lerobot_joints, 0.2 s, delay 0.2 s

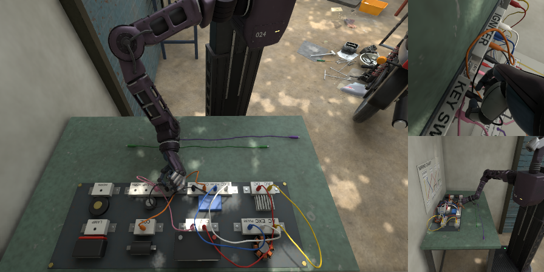R joints 67 79 -124 98 -56 -48 75, 457 -468 42, 63 -69 -36, 74 67 1, 10, tips 14 23 90, 15 54 91, 5 37 55, -8 36 48, -19 35 43. Torso joints 694. Base. Camera 687 -422 636, -53 18 -83, 32 95 0
{"j1.pos": 66.7, "j2.pos": 79.1, "j3.pos": -123.7, "j4.pos": 97.5, "j5.pos": -55.6, "j6.pos": -48.2, "j7.pos": 74.8, "grip.pos": 12, "thumb_x.pos": 13.8, "thumb_y.pos": 23.2, "thumb_z.pos": 90.3, "index_x.pos": 14.6, "index_y.pos": 54.0, "index_z.pos": 91.4, "middle_x.pos": 5.3, "middle_y.pos": 36.9, "middle_z.pos": 54.5, "ring_x.pos": -8.2, "ring_y.pos": 36.0, "ring_z.pos": 48.4, "little_x.pos": -18.7, "little_y.pos": 34.5, "little_z.pos": 43.2, "t1.pos": 694.1, "forward.pos": 0.0, "left.pos": 0.0, "turn_left.pos": 0.0}

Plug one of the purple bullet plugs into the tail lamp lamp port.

{"j1.pos": 73.9, "j2.pos": 89.3, "j3.pos": -117.2, "j4.pos": 119.3, "j5.pos": -26.1, "j6.pos": -54.6, "j7.pos": 49.9, "grip.pos": 13, "thumb_x.pos": 14.0, "thumb_y.pos": 23.5, "thumb_z.pos": 90.7, "index_x.pos": 14.2, "index_y.pos": 55.3, "index_z.pos": 91.4, "middle_x.pos": 5.3, "middle_y.pos": 37.1, "middle_z.pos": 61.9, "ring_x.pos": -8.2, "ring_y.pos": 34.1, "ring_z.pos": 54.4, "little_x.pos": -18.0, "little_y.pos": 33.1, "little_z.pos": 47.2, "t1.pos": 694.0, "forward.pos": 0.0, "left.pos": 0.0, "turn_left.pos": 0.0}
